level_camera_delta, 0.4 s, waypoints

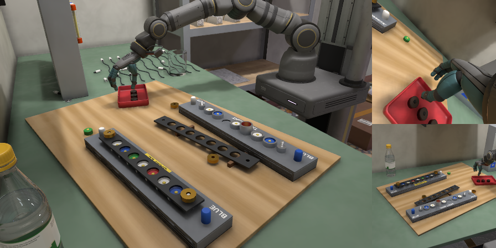R -214 332 896, -10 99 -6, -93 -11 -36, 42, tips 12 12 105, 18 67 105, 3 66 105. Base. Camera 411, -1 47 88, 100 3 0

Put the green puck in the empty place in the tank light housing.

R485521340484481538501t500500499i500500500m500500500 B500500500
